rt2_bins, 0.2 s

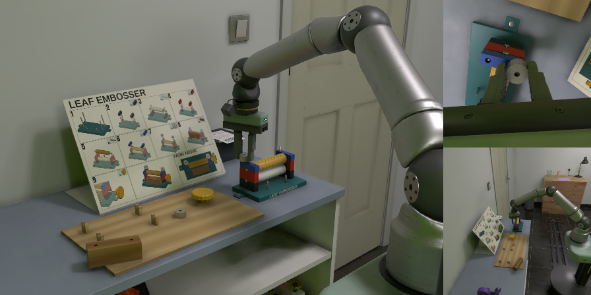R 654 -154 105, 0 0 -100, 94 34 0, 26. Base. Camera -312 778 576, 71 -63 -32, -66 -75 0

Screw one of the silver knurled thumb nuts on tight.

0 128 128 128 128 128 43 255 128 128 128
